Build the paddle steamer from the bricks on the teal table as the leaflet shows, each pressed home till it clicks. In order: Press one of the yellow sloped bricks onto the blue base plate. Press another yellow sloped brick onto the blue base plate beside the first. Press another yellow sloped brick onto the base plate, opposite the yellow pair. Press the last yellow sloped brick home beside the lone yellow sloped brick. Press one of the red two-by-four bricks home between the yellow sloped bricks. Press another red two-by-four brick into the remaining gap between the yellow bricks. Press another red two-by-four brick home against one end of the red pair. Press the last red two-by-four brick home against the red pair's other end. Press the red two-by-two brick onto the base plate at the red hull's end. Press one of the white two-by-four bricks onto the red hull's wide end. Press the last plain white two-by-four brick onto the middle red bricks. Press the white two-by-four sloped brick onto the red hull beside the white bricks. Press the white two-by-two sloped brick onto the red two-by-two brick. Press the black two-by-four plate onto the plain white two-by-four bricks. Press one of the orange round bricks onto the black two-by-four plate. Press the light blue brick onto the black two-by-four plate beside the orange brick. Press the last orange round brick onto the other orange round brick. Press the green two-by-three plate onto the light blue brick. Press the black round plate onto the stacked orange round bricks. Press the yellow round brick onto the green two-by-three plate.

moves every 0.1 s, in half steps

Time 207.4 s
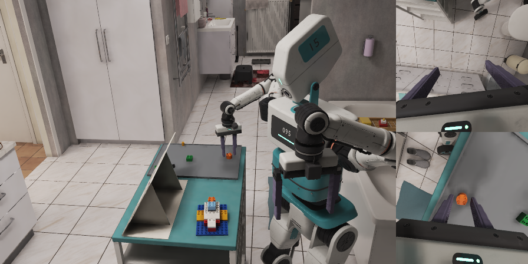C526 R528748682500600500402500480048e595656705 L561658442500600500599500511128e627624456

R500520500500500500460
R500510500500500500460
hold
hold
R500498500500500500469
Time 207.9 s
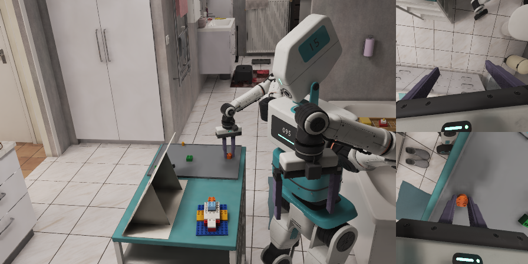C526 R528751682500600500402500479030e595657705 L562658442500600500599500511128e627624456

hold
R500500500
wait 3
R500490498
R498478494
R495468482
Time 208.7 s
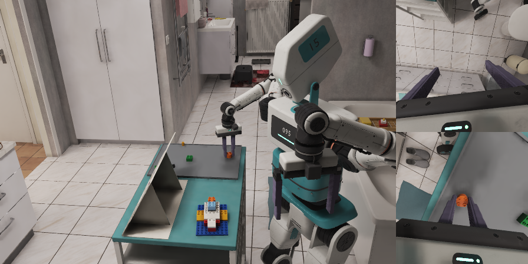C526 R528748681500600500402500479030e595656705 L561658442500600500599500511128e627624456

R489464466e486506503
R482464445500502500500
R475466429500504500500
R471472417500504500500
R469478409498506500500
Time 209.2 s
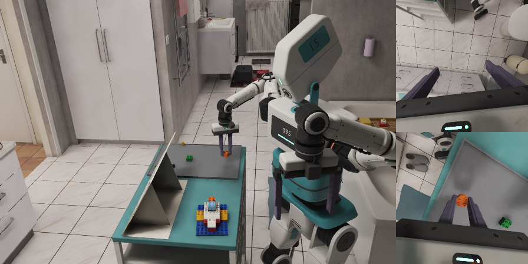C526 R522739665500600501402500482030e583657708 L562658442500600500599500511128e627624456

R469482407498506500500
R469482407500506500500
R471484407500506500500
R471486405498508500500
R473486405498508500500
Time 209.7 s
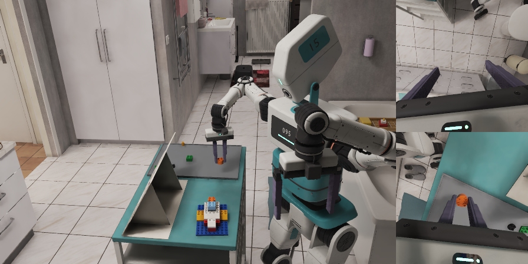C526 R515735642500600501401500487030e550661705 L561658442500600500599500511128e627624456

R475486405498508500500
R478488403500508500500
R480488401500506500500e391508428 Le500498500
R482490401498506502500
R484490403498508502500
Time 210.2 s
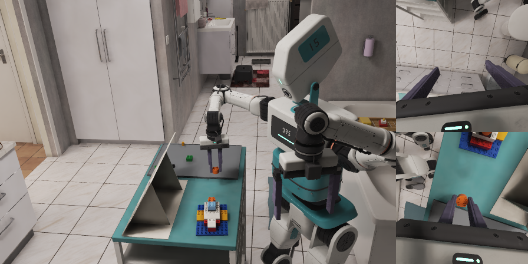C526 R508731613500600501400500495030e519665687 L561658442500600500599500511128e627623456

R486492403498508500500
R486492401498506500500
R488492399498506500500
R490494402500506502500
R489498412500504502500e463496413
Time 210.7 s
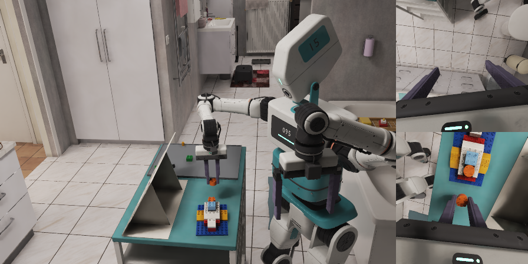C526 R504729586500600501400500502030e500666661 L561658442500600500599500511128e627623456

R491502422498502502500e475492423
R492504438498502500500e484500445
R494508454498502500500
R497510470
R499510484
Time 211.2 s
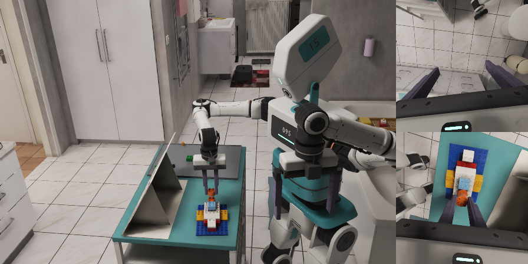C526 R502730571500600500400500503030e496666645 L561658442500600500599500511128e627623456

R498510492
R498508496
hold
hold
hold
R500504502500502500500
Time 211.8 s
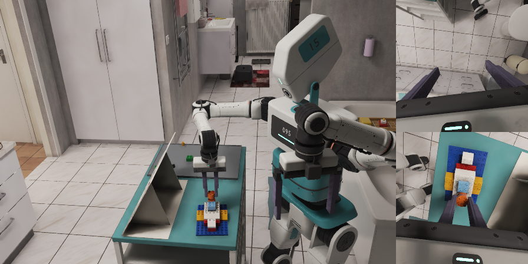C526 R502732570500600500400500503030e496667645 L562658442500600500599500511128e627623456

R500508502
R502510500
R500508500
R500508500
R500510500
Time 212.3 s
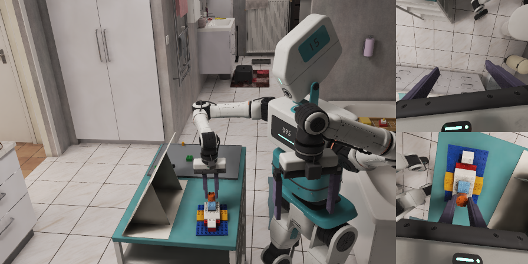C526 R502734570500600500400500504030e496668645 L562658442500600500599500511128e627623456

R500512500
R500514500
R500518500
R500518500
R500518500
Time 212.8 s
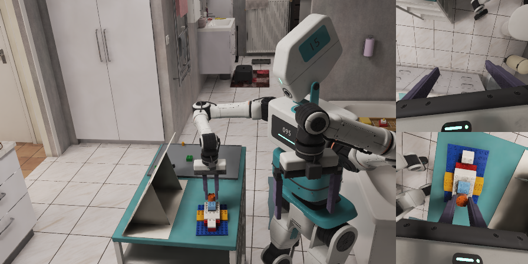C526 R502735570500600500400500504030e496668645 L562657442500600500599500511128e627623456

hold
hold
R500510500
R500502500500500500512
R500500500
hold
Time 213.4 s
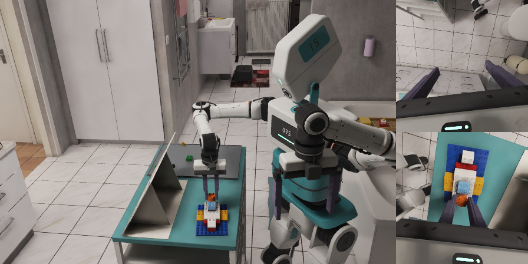C526 R502735570500600500400500504030e496668645 L561658442500600500599500511128e627623456

hold
R500498500
R500490502
R500478504
R501466516500502500500
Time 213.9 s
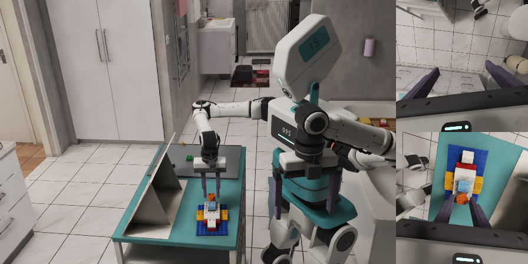C526 R502732571500600500400500504042e496667645 L561658442500600500599500511128e627623456

R501460530500506500506
R502462554500510500500
R501468574500514500500
R505480590502518498500
R504490598502522498500
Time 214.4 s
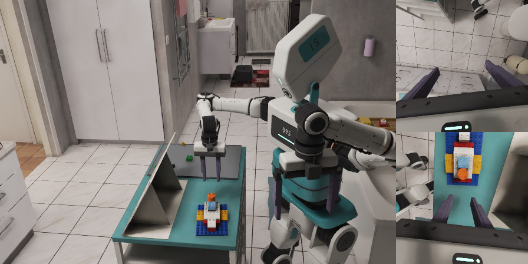C526 R503724589500600500401500517048e501664662 L561658442500600500599500511128e627623456

R504500600502524500500
R504504602500524500500
R504506602500526498500
R504506602502528498500
R500506600502530500500
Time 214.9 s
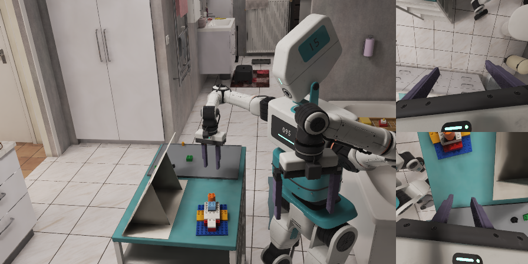C526 R504725617500600499409500541048e520664688 L561658442500600500599500511128e627623456

R498506600502530500500
R494506600502530500500
R488508600502530500500
R480510599502530498500e581500539
R474510597500532498500e569502529
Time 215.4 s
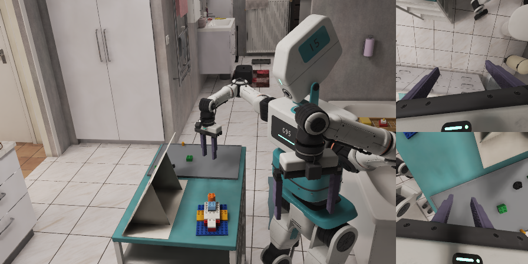C526 R501727645500600499425501566048e545662704 L562658442500600500599500511128e627624456

R463512591500532500500e549502516
R449514584502530502500
R435518574502530500500
R422518559502530500500
R412518541502528500500
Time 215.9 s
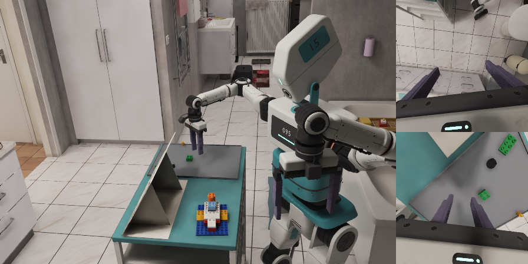C526 R485731665501600499447501585048e550662705 L562658442500600500599500511128e627624456

R405518525502528502500
R400518508502528502500
R398518496502526502500
R398518490502524502500
R398518488502522502500
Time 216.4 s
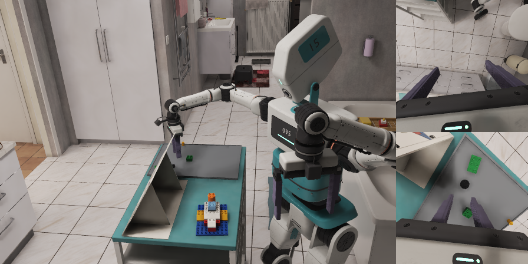C526 R458736667501600500469501595048e529665696 L561658442500600500599500511128e627624456

R404520488502520502500e426506443
R414522489500516502500
R428520489500512504500
R448522490502508504500
R466518493502506502500
